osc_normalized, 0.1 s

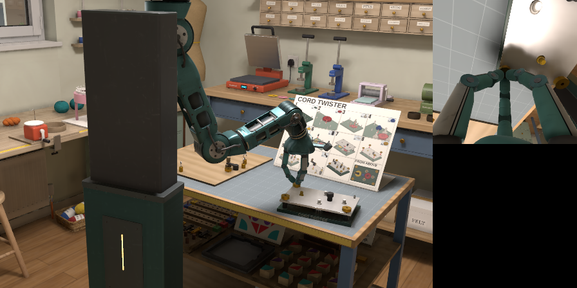R 412 -289 69, -1 0 -100, -94 35 1, 5, tips 0 -11 152, 9 5 153, -9 5 153. Base. Camera -1104 -643 651, 88 37 -29, 40 -92 2

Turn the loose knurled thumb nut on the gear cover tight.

[0.003, 0.003, 0.008, 0.013, -0.003, 0.357, 0.92, 0.000, 0.000, 0.000, 0.000, 0.000, 0.000, 0.000, 0.000, 0.000, 0.000, 0.000, 0.000]
